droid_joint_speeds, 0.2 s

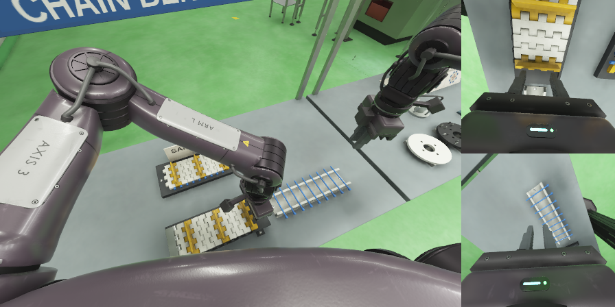R joints 145 69 -144 108 -84 16 41, 422 -400 247, -1 0 -100, -99 17 0, 19. L joints 98 -8 -114 103 -64 2 -52, 303 -92 89, 0 -1 -100, 96 30 0, 50. Torso joints 805. Base. Camera 127 -10 664, 56 -5 -83, -8 -100 0

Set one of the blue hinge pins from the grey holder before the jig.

[-0.01, -0.01, 0.00, 0.00, 0.00, 0.01, 0.01, 0.83, 0.19, 0.40, 0.11, 0.40, -0.08, 0.06, -0.01, 0.55, 0.000, 0.000, 0.000, 0.00]
